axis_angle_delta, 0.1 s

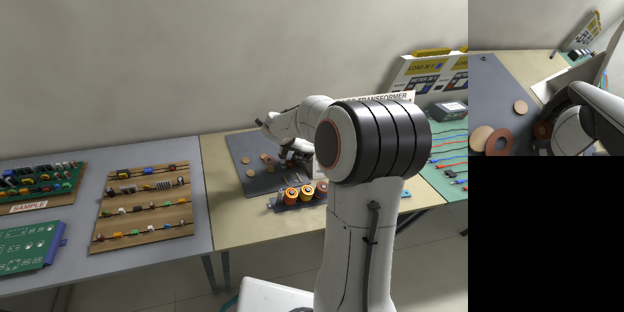R 662 68 29, -2 -3 -100, 69 -73 0, 40, tips 21 33 177, 34 94 178, 9 95 178, -14 57 84, -30 57 76. Base. Camera 20 174 711, 67 15 -73, 22 -98 0

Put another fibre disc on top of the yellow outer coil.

position: -0.1 0.0 0.1; rotation: -0.10 0.09 0.99 0.5; gripper: 2.5; thumb: 0.1 0.7 -0.1; index: -0.1 -0.4 -0.1; middle: 0.0 -0.3 -0.1; ring: 0.0 0.1 -0.2; little: 0.0 0.0 -0.2
base: 0.0 0.0 0.0
